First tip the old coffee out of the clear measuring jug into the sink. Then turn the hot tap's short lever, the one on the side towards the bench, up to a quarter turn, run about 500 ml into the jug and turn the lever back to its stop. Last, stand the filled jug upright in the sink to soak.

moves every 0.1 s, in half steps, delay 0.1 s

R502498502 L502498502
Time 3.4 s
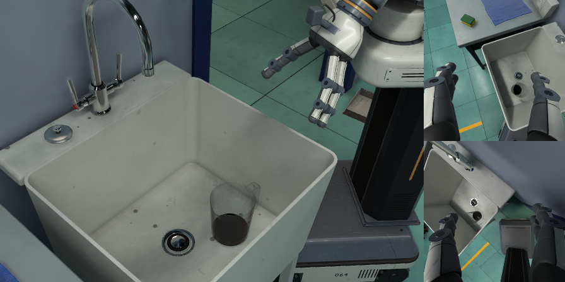C543 R487649556472592472496527596126t500425646i512574647m488574647e527600582 L537628418447578467453506588126t500575645i512426647m488426647e580590459

Lt500502499i500498499m500498499
Lt500510494i500490495m500490495
Lt500519488i500480489m500480489
Lt500522483i500476484m500476484
Lt500517486i500481487m500481487
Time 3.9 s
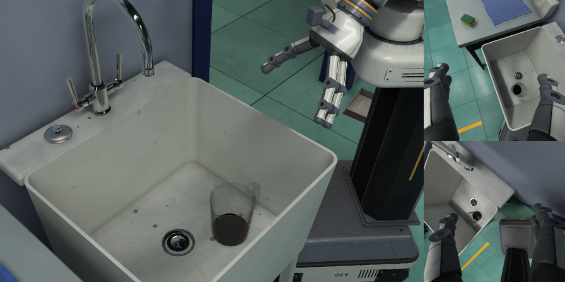C543 R487649556472592472496527596126t500425646i512574647m488574647e527600582 L537628418447578467453506588126t500592635i512408637m488408637e580590459

Lt500510491
Li500496496m500496496
hold
Lt500499500i500501500m500501500
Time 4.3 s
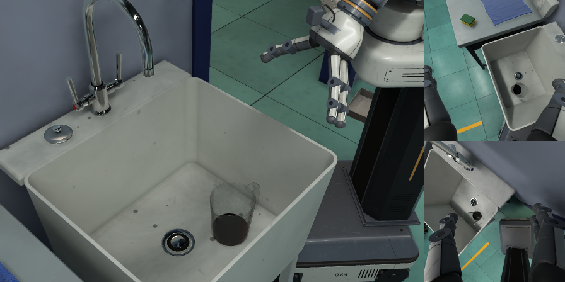C543 R487649556472592472496527596126t500425646i512574647m488574647e527600582 L537628418447578467453506588126t500602626i512399629m488399629e580590459

L498504502t500491508i500510506m500510506
L491512505502500498500t500488510i500513508m500513508
L483530512506498497500t500488510i500513508m500513508
L476550518511498495500t500498501i500500499m500500499
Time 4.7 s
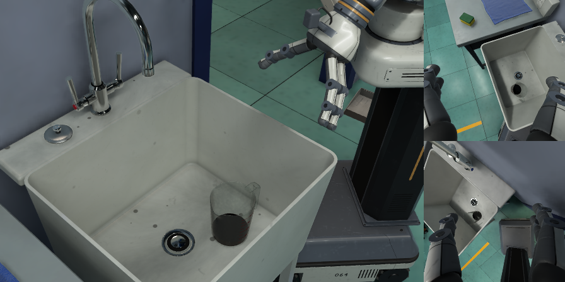C543 R487649556472592472496527596126t500425646i512574647m488574647e527600582 L535631419448579468453504588126t500591635i512411637m488411637e578591459

R500498500 L469568525513498493500t500492505i500505503m500505503
L463582533515498491500t500496503i500504503m500504503
L460590540515496489500t500497503i500504503m500504503
L463592545515496487500t500501500i500499500m500499500
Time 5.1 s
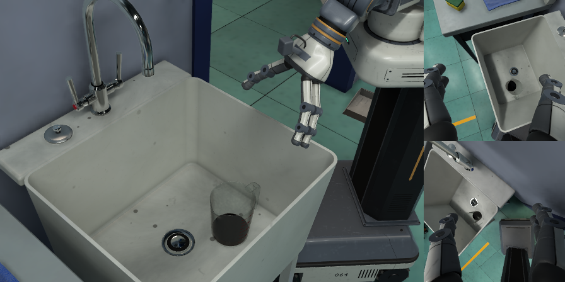C543 R487649556472592473496527596126t500425646i512574647m488574647e527600581 L528648425454585476451498587126t500586639i512414639m488414639e570602460

L467590547515496487500t500490505i500507504m500507504
L471590549513498487500t500498501i500502502m500502502
L475590554513498487500t500493503i500505502m500505502
L478590556512498485500t500504498i500499499m500499499
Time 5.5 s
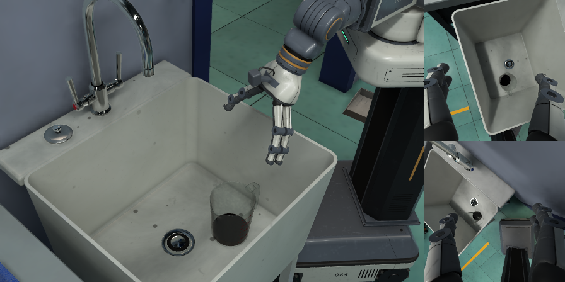C543 R487649556472592473496527596126t500425646i512574647m488574647e527600581 L522667435462591483449495586126t500582641i512417641m488417641e561614465

L482588561510498485500i500499499m500499499
L484588561510498485500t500504498
L490588563510498485500
L494586564508500485500i500499500m500499500
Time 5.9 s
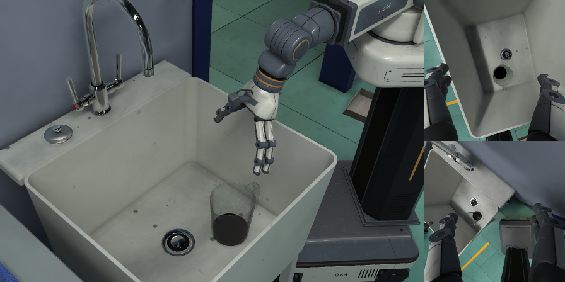C543 R487649556472592473496527596126t500425646i512574647m488574647e527600581 L519686448473596489447494585126t500585639i512417641m488417641e554626471

L500584566506500484500
L505584569506500482500
L508578565504500484500
L511566555503500486500
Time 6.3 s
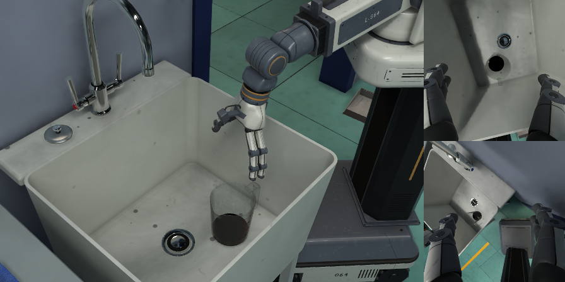C543 R487649556472592473496527596126t500425646i512574647m488574647e527600581 L519704461484598492447498585126t500585639i512416640m488416640e549639480

L510548543503500490500
L509532529503500492500
L506516517
L503504508500500498500
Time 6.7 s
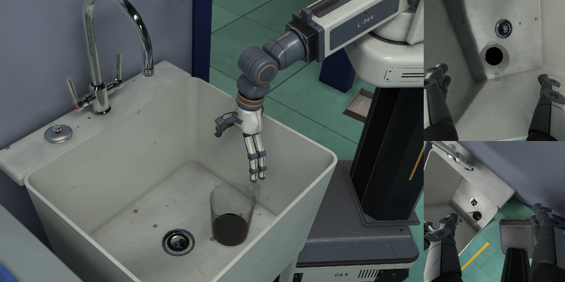C543 R487649556472592472496527596126t500425646i512574647m488574647e527600581 L521712468490599494447500584126t500585639i512416641m488416641e548644485

hold
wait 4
L502496500
hold
hold
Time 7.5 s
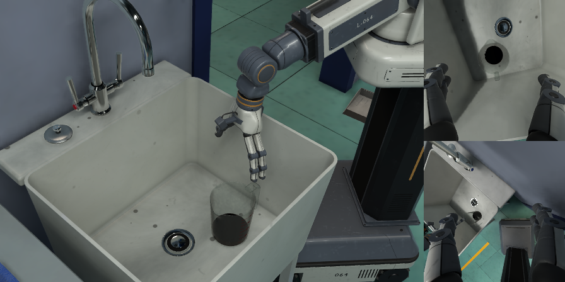C543 R487649556472592472496527596126t500425646i512574647m488574647e527600581 L521712468490599494447500585126t500585639i512416641m488416641e548644485

hold
R502502502 L500502500
R502516502e500518500 L500514500e500518500
R502532502e500534500 L502532500e500534500
R502546500e500548500 L502546502e500548500
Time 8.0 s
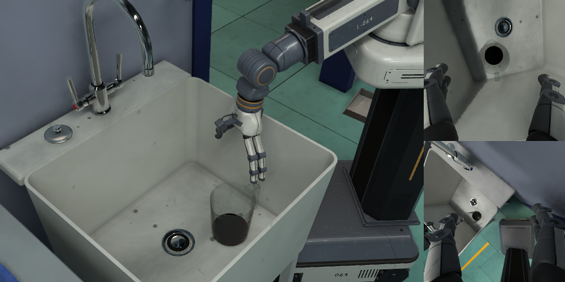C543 R487653556472592472496527596126t500425646i512574647m488574647e527603582 L521716468490599494447500585126t500585639i512416641m488416641e548648485

R500550500e500552500 L500552502e500552500
R500550500e500550500 L500550502e500552500
R502544502e500546500 L502542500e500544500
R502538502e502540500 L502538500e502540500
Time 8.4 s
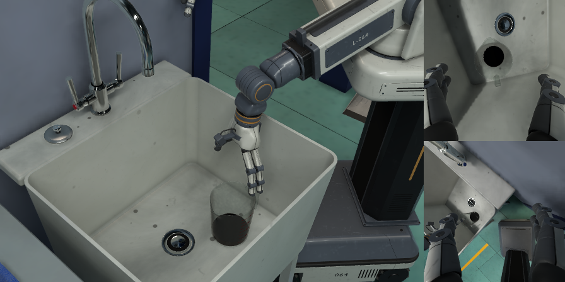C543 R487663556472592472496527596126t500425646i512574647m488574647e527614582 L521726468490599494447500585126t500585639i512416641m488416641e548658485

R502534500e500536500 L502534500e500536500
R500532500e500534500 L500532500e500534500
R502524500e500530500 L502524500e502528500
R502512502e500518500 L502512502e502518500
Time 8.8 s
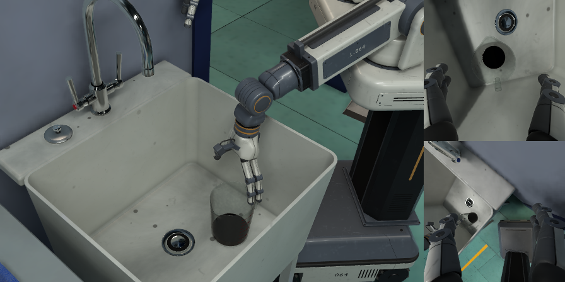C543 R487670556472592472496527596126t500425646i512574647m488574647e527621582 L521733468490599494447500585126t500585639i512416641m488416641e548665485

hold
hold
L500498500
hold
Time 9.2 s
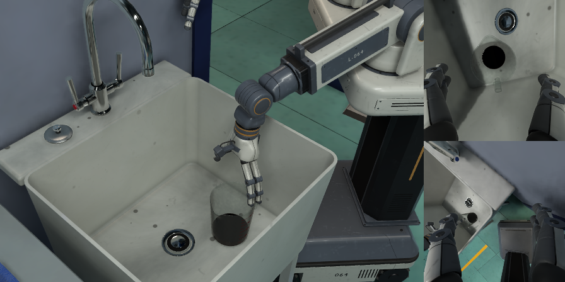C543 R487670556472592472496527596126t500425646i512574647m488574647e527621582 L521734468490599494447500585126t500585639i512416641m488416641e548666485

L500500500
L502508500500500502500
L502518500498500504500
L500536500495500506500
L500550500495500508500
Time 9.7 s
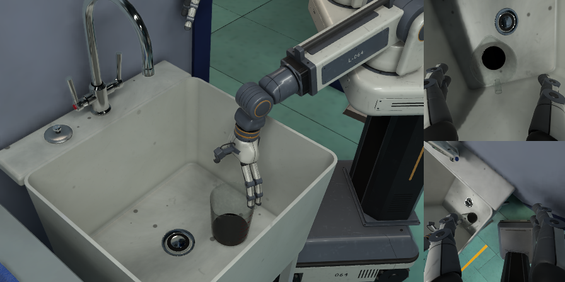C543 R487670556472592472496527596126t500425646i512574647m488574647e527621582 L521736468489599493447500585126t500585639i512416641m488416641e549669486

L500558498495500508500
L502556498495500508500
L500546500
L500536500498500504500
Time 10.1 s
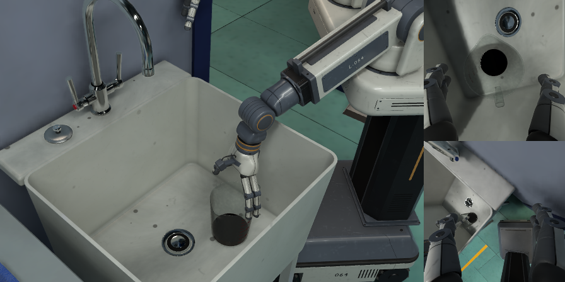C543 R487670556472592472496527596126t500425646i512574647m488574647e527621582 L521748468484598490447500585126t500585639i512416641m488416641e550679486

L500528500
L502520500
L502510502
hold
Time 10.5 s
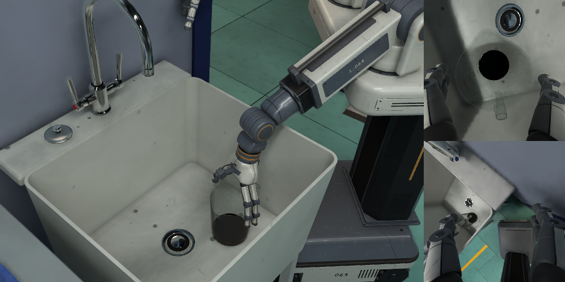C543 R487670556472592472496527596126t500425646i512574647m488574647e527621582 L521754467483598489447500585126t500585639i512416641m488416641e550683486

hold
Lt500496503i500504503m500504503
Lt500489506i500512506m500512506
Lt500488506i500513506m500513506
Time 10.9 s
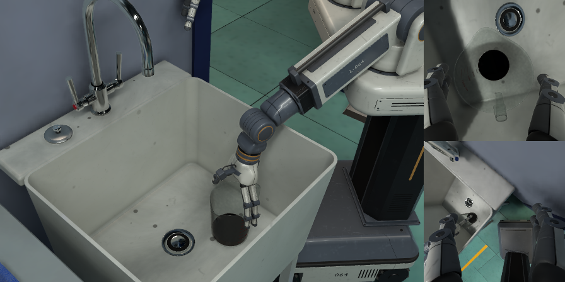C543 R487670556472592472496527596126t500425646i512574647m488574647e527621582 L521754468483598489447500585126t500581642i512420643m488420643e550683486

Lt500490503i500512503m500512503
Lt500493501i500511501m500511501
Li500513500m500513500
Lt500497500i500512500m500512500
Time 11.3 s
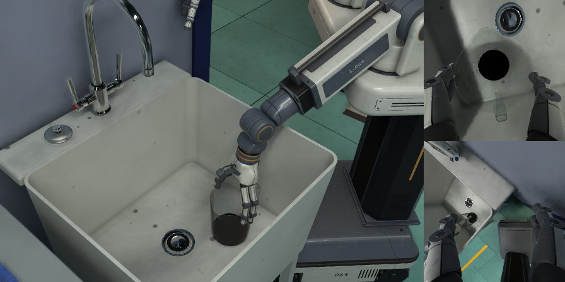C543 R487670556472592472496527596126t500425646i512574647m488574647e527621582 L521754468483598489447500585116t500570645i512436647m488436647e550683486

Lt500493500i500498500m500498500
Lt500495502i500502501m500502501
Lt500485505i500511502m500512502
Lt500477505i500524502m500524502
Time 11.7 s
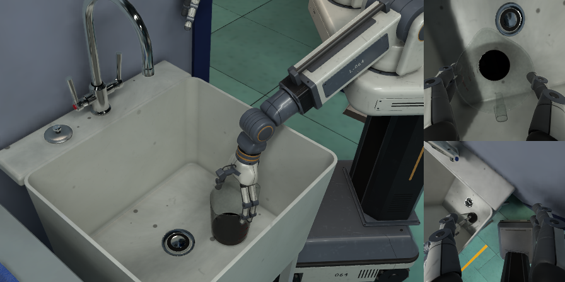C543 R487670556472592472496527596126t500425646i512574647m488574647e527621582 L521754468483598489447500585114t500568646i512437647m488437647e550683487

Lt500473504i500524502m500524502
Lm500524502
Lt500476504i500524502
Lm500525502
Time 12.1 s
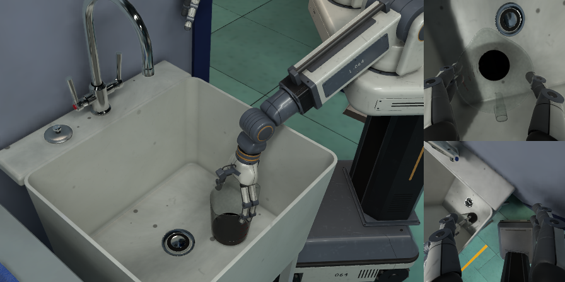C543 R487670556472592472496527596126t500425646i512574647m488574647e527621582 L521754468483598489447500585111t500566646i512438647m488438646e550683487

hold
hold
L500488498
L496474496
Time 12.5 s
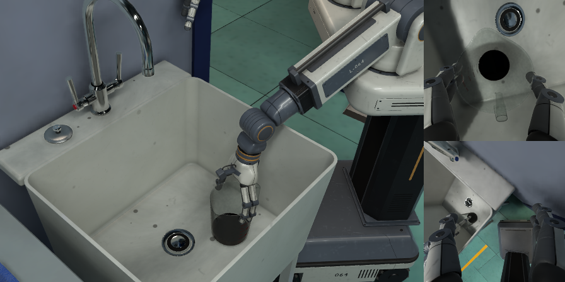C543 R487670556472592472496527596126t500425646i512574647m488574647e527622582 L521754468483598489447500585111t500566646i512438647m488438646e550682486

L491454491498502498500
L485442485495504493500
L474448473489508485500
L465462462484512474500
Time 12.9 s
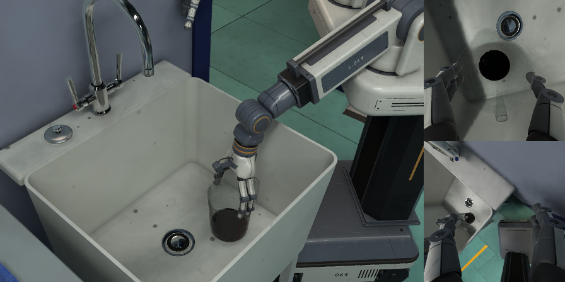C543 R487670556472592472496527596126t500425646i512574647m488574647e527621582 L518744464488598486449506586111t500566646i512438647m488438646e546675485

L458476458481514470500
L456484456479514470500
L454490453479514470500
L455492451477514470500
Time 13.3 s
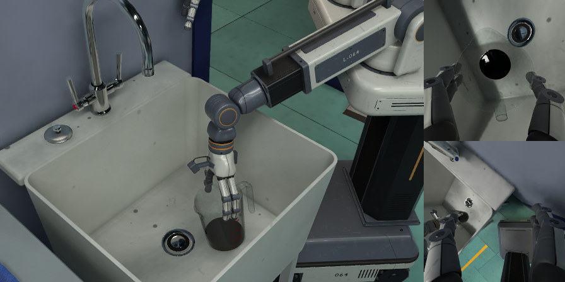C543 R487670556472592472496527596126t500425646i512574647m488574647e527621582 L509741454507596472462528588111t500566646i512438647m488438646e527675482

L454492453477516472500
L456494456475516471500
L458494458475514471500
L462496460474514473500
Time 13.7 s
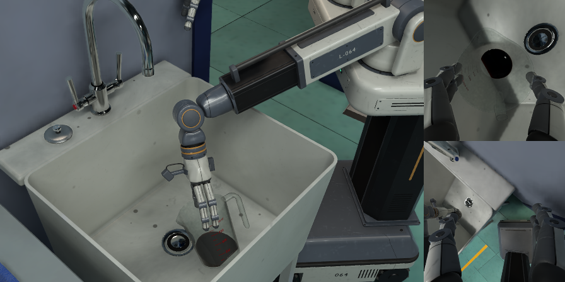C543 R487670556472592473496527596126t500425646i512574647m488574647e527621582 L500741444522587455479549585111t500566646i512438647m488438647e509680481

L465496464474514473500
L471498471472516473500
L478498480472514475500
L487498487474514479500
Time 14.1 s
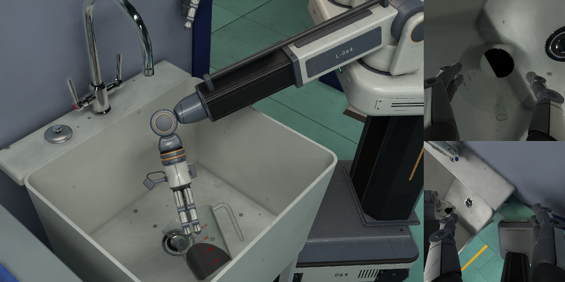C543 R487671556472592473496527596126t500425646i512574647m488574647e527621582 L494741437531572438499566575111t500566646i512438647m488438647e497688484

L495496493476512482500
L498498500479510484500
L500498502481508486500
L502498504481508486500
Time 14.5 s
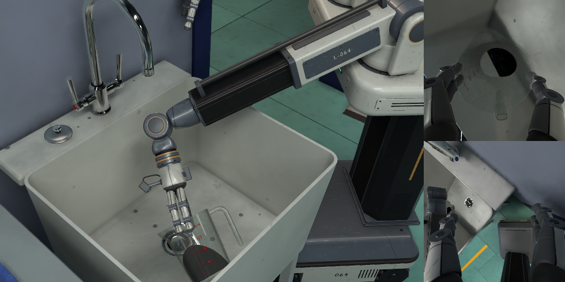C543 R487671556472592473496527596126t500425646i512574647m488574647e527621582 L493741436533558425512576564111t500566646i512438647m488438647e495695489

L502498504481508486500
L502498502481508486500
L502496502481508488500
L502496502481508488500
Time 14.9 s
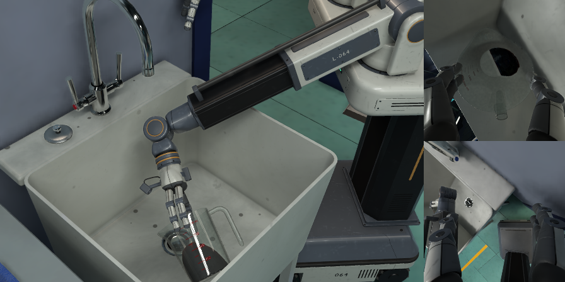C543 R487671556472592473496527596126t500425646i512574647m488574647e527622582 L493741436533545417523582553111t500566646i512438647m488438647e495702493

L502490502481510488500
L502484502481510488500
L502472502479508488500
L502462502479508488500
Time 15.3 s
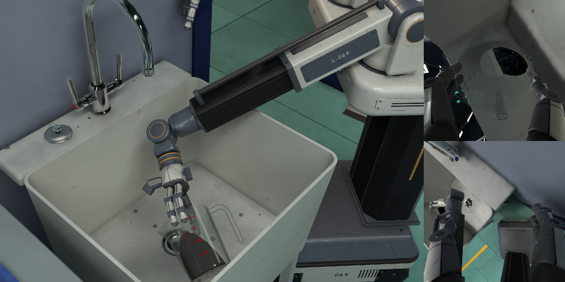C543 R487671556472592472496527596126t500425646i512574647m488574647e527621582 L493738436530531410533586540111t500566646i512438647m488438647e496707497

L502452502479508490500
L504448502481508490500
L504446502481508490500
L502444502479508490500
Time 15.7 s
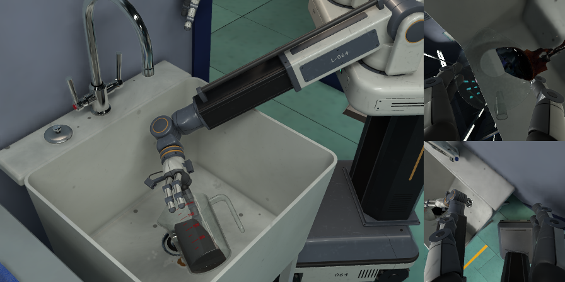C543 R487671556472592472496527596126t500425646i512574647m488574647e527621582 L493728436527516405541587526111t500566646i512438647m488438647e499706500

L502444500479508490500t500472502i500525501m500525501
L502444500477508490500
L504436500475510490500
L504430502473512489500
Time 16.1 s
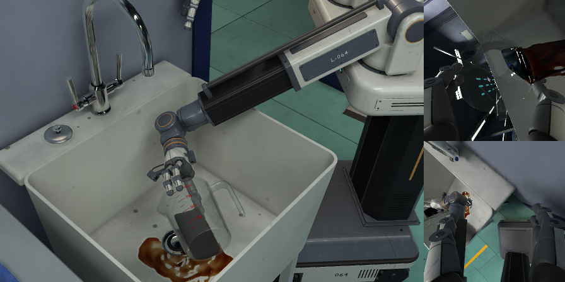C543 R487671556472592472496527596126t500425646i512574647m488574647e527622582 L493716436521500402548587510110t500565646i512438646m488438647e502704501

L504428502473512489500
L504432500475510492500
L502448500478508494500
L502466500486504495500
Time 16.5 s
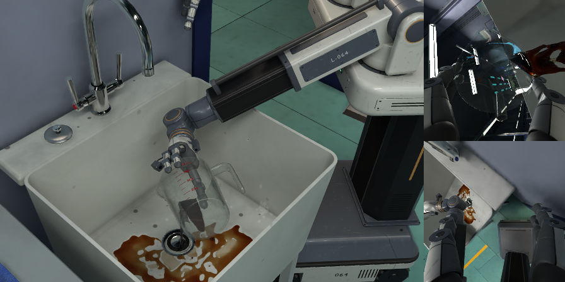C543 R487670556472592472496527596126t500425646i512574647m488574647e527622582 L493703436513482402553584492110t500565645i512438646m488438646e507701501

L502482500492502497500
hold
hold
hold
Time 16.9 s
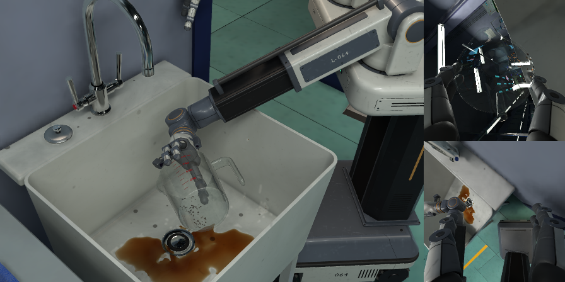C543 R487671556472592472496527596126t500425646i512574647m488574647e527622582 L493701436512479403554583489110t500565645i512438646m488438646e508701501

hold
hold
L502506502504500502500
L502516502508500505500
